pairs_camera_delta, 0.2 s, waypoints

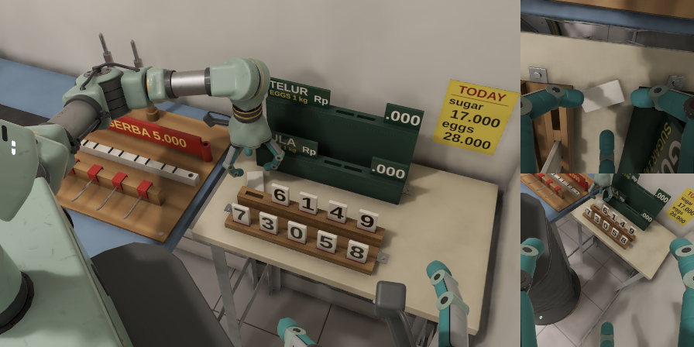R 106 152 426, -6 -10 99, 98 16 7, 142, tips 0 -82 147, 71 41 147, -71 41 147. L -18 -19 1084, 5 67 74, -22 -71 66, 56, tips 0 36 137, 31 -18 137, -31 -18 137. Base. Camera 836, -5 -67 -74

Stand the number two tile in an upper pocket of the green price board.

R: position x=+0 y=+0 z=+0 | L: position x=+0 y=+3 z=+2 rotation rx=+0.0 ry=+0.3 rz=+0.4 thumb thumb_x=+0 thumb_y=+0 thumb_z=+0 index index_x=+0 index_y=+0 index_z=+0 middle middle_x=+0 middle_y=+0 middle_z=+0 | base forward=+0 left=+0 turn_left=+0.0
